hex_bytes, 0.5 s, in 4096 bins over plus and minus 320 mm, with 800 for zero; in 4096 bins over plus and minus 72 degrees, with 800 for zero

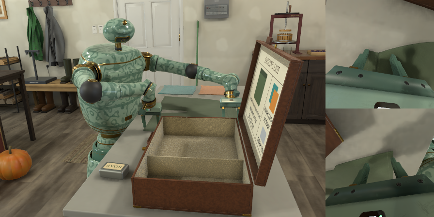R -75 516 1316, 3 97 25, -99 0 14, 60. L 333 525 1350, -6 91 -41, -99 0 15, 60. Base. Camera 546, -1 31 95, 100 4 0

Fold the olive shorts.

80A8008238008008007537F080281D800800800745800800800
